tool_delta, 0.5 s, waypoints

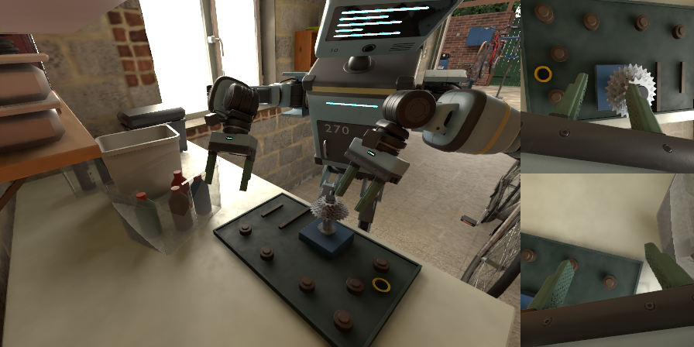R -99 290 513, -22 83 -51, -92 0 40, 90. L 185 302 440, -44 89 -11, -45 -11 88, 48. Base. Camera 480, -2 46 89, 100 5 0

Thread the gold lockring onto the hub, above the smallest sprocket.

R503502502500500500500 L488456523513488461500 B500500500
